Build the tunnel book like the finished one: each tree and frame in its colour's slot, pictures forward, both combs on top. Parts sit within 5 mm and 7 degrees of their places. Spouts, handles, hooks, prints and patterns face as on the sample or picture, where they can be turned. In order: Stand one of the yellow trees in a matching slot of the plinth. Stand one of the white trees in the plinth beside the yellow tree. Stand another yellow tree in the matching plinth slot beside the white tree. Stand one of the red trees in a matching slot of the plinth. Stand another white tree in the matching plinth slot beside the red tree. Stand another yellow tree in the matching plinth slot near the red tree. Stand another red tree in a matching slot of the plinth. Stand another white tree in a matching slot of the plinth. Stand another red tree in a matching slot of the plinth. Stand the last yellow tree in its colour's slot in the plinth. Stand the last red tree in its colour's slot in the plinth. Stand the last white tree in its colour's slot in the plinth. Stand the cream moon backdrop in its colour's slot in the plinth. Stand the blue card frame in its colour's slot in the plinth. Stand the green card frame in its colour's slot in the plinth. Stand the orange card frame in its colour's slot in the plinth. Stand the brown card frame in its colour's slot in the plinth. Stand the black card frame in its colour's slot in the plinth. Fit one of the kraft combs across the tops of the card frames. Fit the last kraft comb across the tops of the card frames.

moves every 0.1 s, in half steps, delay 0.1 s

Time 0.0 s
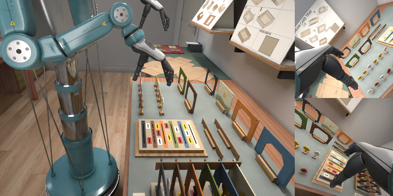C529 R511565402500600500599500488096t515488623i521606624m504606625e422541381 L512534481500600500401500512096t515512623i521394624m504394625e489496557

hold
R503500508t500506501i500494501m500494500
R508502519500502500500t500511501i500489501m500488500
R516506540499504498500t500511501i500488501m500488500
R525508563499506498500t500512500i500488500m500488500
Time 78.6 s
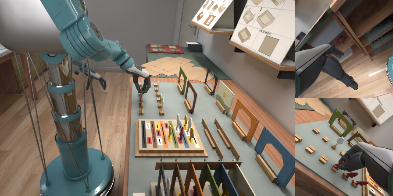C529 R502602453506600500600494505000t515538625i522553626m504553626e462530383 L422650547499600500402499479096t515512623i521394624m504394625e401534565

R500500500
R500494500
R500486500
R500474500
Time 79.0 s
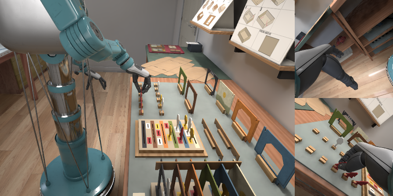C529 R502601453506600500600494505001t515538625i521553626m504555625e462530383 L422650547499600500402499479096t515512623i521394624m504394625e401534565

R501468502
R501472502
R500480500
hold
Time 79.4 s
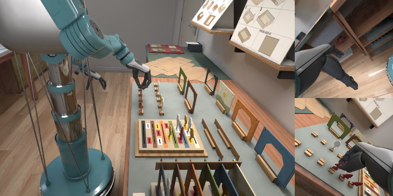C529 R502595453506600500600494505000t515538625i521553626m504555625e463529382 L422650547499600500402499479096t515512623i521394624m504394625e401534565

R500496500
hold
hold
R500490500
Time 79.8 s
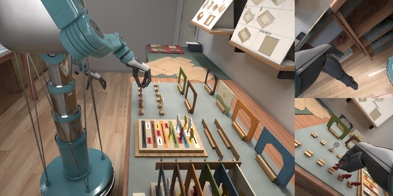C529 R502594453506600500600494505000t515538625i521553626m504555625e463529381 L422650547499600500402499479096t515512623i521394624m504394625e401534565

R502474499
R504450492e514480482
R509436481e519472472
R522450452494502499500e514468458
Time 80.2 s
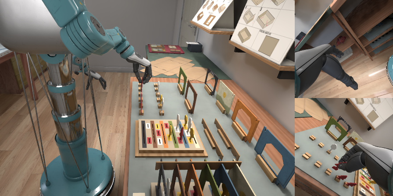C529 R503587452506600500600494505001t515538625i521553626m504555625e465527379 L422650547499600500402499479096t515512623i521394624m504394625e401534565

R537474424492502499500e506466449
R545490411490504497500t499503499i500498499m500499500e499462444
R545498409490504497500e497462448
R545500409490504500500e494462450
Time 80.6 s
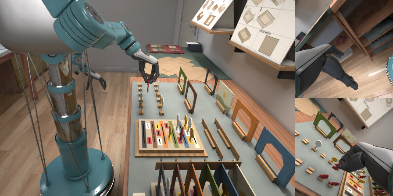C529 R511581436508600494600493503000t514538625i521552626m504555625e466519369 L422650547499600500402499479096t515512623i521394624m504394625e401534565

R545500409490504500500e493462456
R547500407490504497500e491464460
R545502409490504497500e492466464
R544508410490504497500
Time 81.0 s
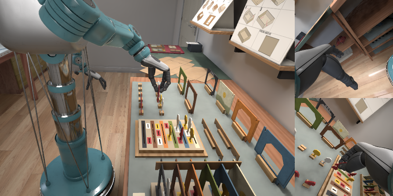C529 R521582416508599487600492501000t514538625i521553626m504555625e465511359 L422650547499600500402499479096t515512623i521394624m504394625e401534565

R541518417492504499500
R530542442494504499500
R515562470
R505556489
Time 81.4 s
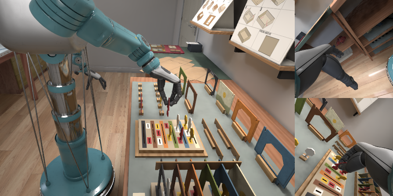C529 R528588401509598482600491498000t514538625i521553626m504555625e463508355 L422650547499600500402499479096t515512623i521394624m504394625e401534565

R500536497
R500518500t501503499
hold
hold
